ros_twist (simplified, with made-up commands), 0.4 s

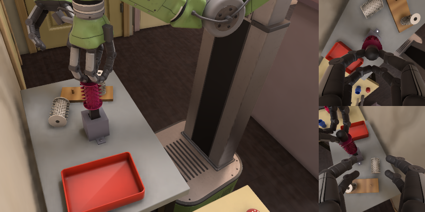R 528 -70 221, 31 59 -74, 88 -47 0, 59, tips 18 -38 147, 18 37 146, -18 37 146, -18 -37 146. L 489 81 205, 0 0 -100, -86 -51 0, 23, tips 18 19 146, 18 -19 146, -18 -6 142, -18 6 142. Base. Camera 682 576 591, -46 -58 -67, -82 56 7

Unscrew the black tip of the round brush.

right_twist: {linear: {x: 0.000, y: 0.000, z: 0.000}, angular: {x: 0.00, y: 0.00, z: 0.00}}
right_gripper: {position: 0.058}
right_thumb: {thumb_x: 0.000, thumb_y: 0.000, thumb_z: 0.000}
right_index: {index_x: 0.000, index_y: 0.000, index_z: 0.000}
right_middle: {middle_x: 0.000, middle_y: 0.000, middle_z: 0.000}
right_ring: {ring_x: 0.000, ring_y: 0.000, ring_z: 0.000}
left_twist: {linear: {x: -0.007, y: -0.007, z: -0.002}, angular: {x: -0.02, y: 0.00, z: 0.59}}
left_gripper: {position: 0.008}
left_thumb: {thumb_x: 0.000, thumb_y: 0.003, thumb_z: 0.004}
left_index: {index_x: -0.003, index_y: -0.009, index_z: 0.004}
left_middle: {middle_x: 0.000, middle_y: -0.008, middle_z: 0.004}
left_ring: {ring_x: 0.000, ring_y: 0.008, ring_z: 0.004}
cmd_vel: {linear: {x: 0.000, y: 0.000}, angular: {z: 0.000}}
